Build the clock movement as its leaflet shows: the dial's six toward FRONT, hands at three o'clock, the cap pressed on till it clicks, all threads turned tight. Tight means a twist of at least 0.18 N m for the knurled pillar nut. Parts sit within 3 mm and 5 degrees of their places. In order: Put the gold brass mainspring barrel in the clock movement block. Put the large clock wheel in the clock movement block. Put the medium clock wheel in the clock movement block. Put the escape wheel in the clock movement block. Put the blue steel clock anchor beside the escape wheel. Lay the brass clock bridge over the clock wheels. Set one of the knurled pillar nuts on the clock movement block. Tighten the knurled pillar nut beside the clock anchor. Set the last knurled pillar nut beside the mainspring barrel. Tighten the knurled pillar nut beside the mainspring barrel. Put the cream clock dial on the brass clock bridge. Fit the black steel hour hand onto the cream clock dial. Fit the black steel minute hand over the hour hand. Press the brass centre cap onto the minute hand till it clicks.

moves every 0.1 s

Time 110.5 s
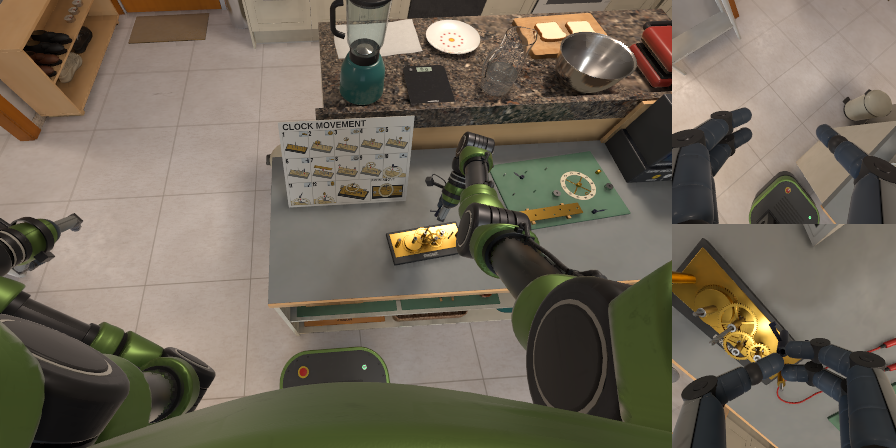C563 R580717371501600503537497593000t500491630i512510631m488504629e566627309 L356642313459584536566500575067t500543645i512459647m488459647e427649248

R512501493500470499500
R512499494500469499500
R512497495499469499500
R512496494499470499500
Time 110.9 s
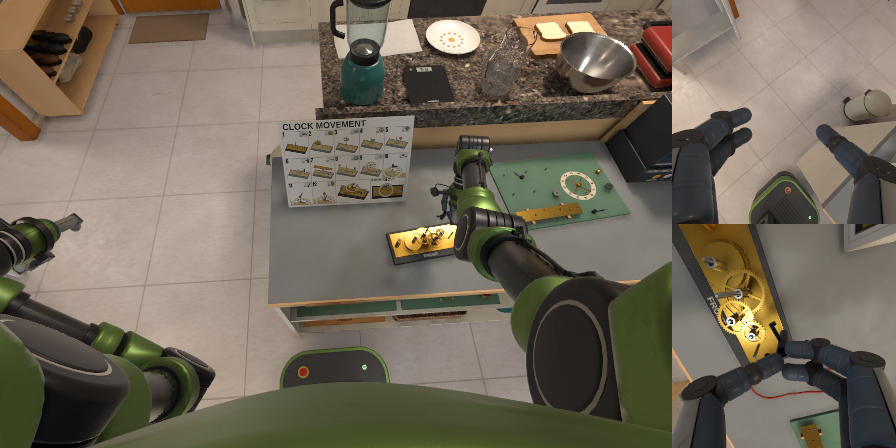C563 R585717369500600503500497600000t500491630i512510631m488505630e565628308 L356642313459584536566500575067t500543645i512459647m488459647e427649248

R512494494498471499500
R512494492498471500500
R512493490499473500500
R511494486500476500500
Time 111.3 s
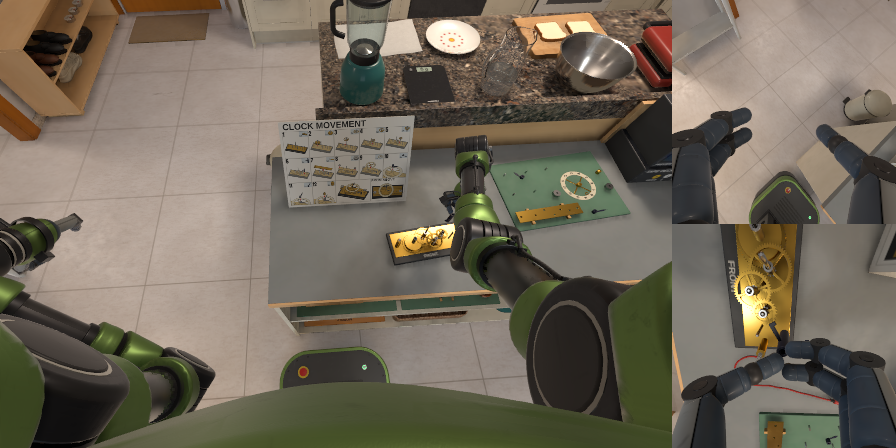C563 R589715367499600501466499594000t500491630i512510631m488505630e564631304 L356642313459584536566500575067t500543645i512459647m488459647e427649248

R509494482501480499500
R508496479500483499500
R505501480498489498500t500504498i500494497m500500499
R502505485496495498500t500503498
